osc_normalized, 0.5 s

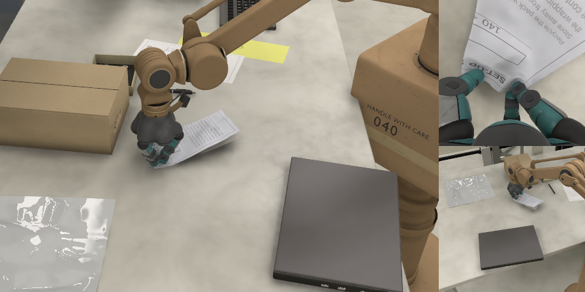R 713 -292 20, 1 2 -100, 31 95 2, 32, tips 0 -58 120, 10 6 120, -10 6 120. Camera 1386 549 910, -56 -54 -62, -72 69 4

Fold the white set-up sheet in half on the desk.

[0.001, 0.004, 0.000, 0.000, 0.000, 0.001, 0.72, 0.000, 0.045, -0.014, 0.000, 0.000, 0.000, 0.000, 0.000, 0.000]
